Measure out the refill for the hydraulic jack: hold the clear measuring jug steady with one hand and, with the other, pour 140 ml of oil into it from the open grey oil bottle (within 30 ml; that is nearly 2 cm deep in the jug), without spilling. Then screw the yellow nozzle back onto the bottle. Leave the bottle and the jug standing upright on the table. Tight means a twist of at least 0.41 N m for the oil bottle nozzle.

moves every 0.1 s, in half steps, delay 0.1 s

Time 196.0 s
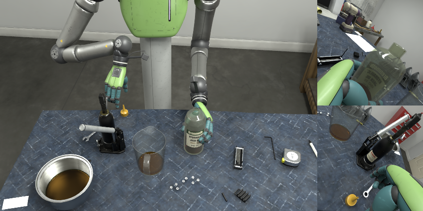C544 R459728502500600500471500404072t515494624i518601625m504562612r487569615l474578611e387706552 L530731451442535427423505564065t518491624i520409626m504412625r487408622l472409609e547721587

Rt500496499i498503499m501489475r502481462l503473454
Rl500496469
Rm500499494l500501486
Rt500502501i500499501m500500495r500501495l500501495
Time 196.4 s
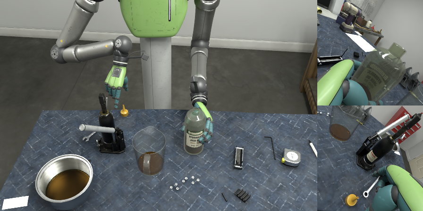C544 R459728502500600500471500404071t515488623i515605624m506543578r490539571l478539563e387706552 L530731451442535427423505564065t518491624i520409626m504412625r487408622l472409609e547721587

R502512502t500508501i500493501l501500497
R505530503t500512501i500489501
R505542505t500513501i500486501
R503546504i500486500e494498511
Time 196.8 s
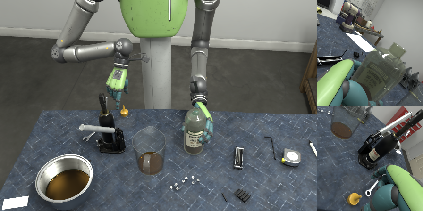C544 R459733502500600500471500404058t515497624i515595625m506544574r490540566l479539560e387707553 L530731451442535427423505564065t518491624i520409626m504412625r487408622l472409609e547721587

R502544502i500487500
R500538500t500503498i500495500
R500532500t500508499i500496500 Lt498462492r501505500
R500530500t500502500
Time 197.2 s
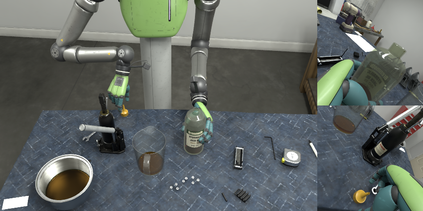C544 R460742502500600500471500404042t515506625i515582625m506544574r490540566l479539559e386706556 L530731451442535427423505564065t518491624i520409626m504412625r487408622l472409609e547721587

R500530502t501508500i501488499m500500499r500500498l500500499
R498528502t500502500i500499500m501500500r500500499l500499500
R498526500t500503500l500500501
R500524498t499501500m500500501r500500501l500500501
